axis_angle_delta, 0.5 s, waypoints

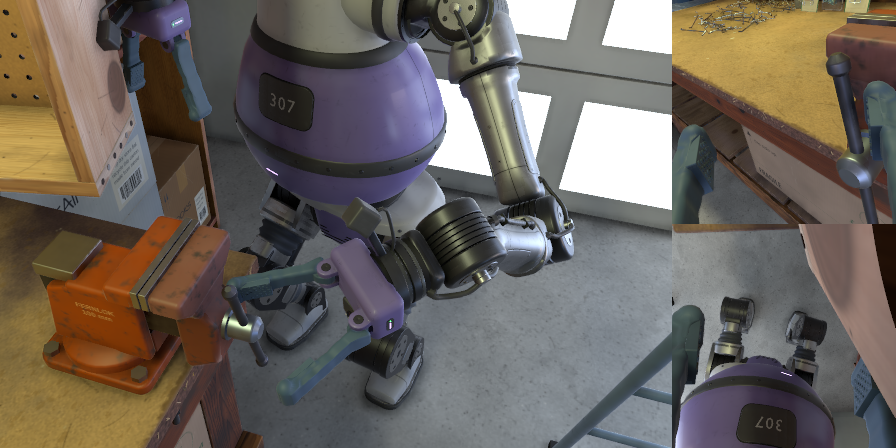R 443 42 1067, 0 0 -100, 0 -100 0, 100. L 635 352 1016, 87 -48 -13, -46 -88 13, 100. Camera 895 609 1475, -61 -42 -67, -57 82 0

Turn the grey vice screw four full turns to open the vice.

right position: 0.0 0.0 0.0
left position: 4.7 1.6 -3.4; rotation: -0.17 0.27 0.95 0.3
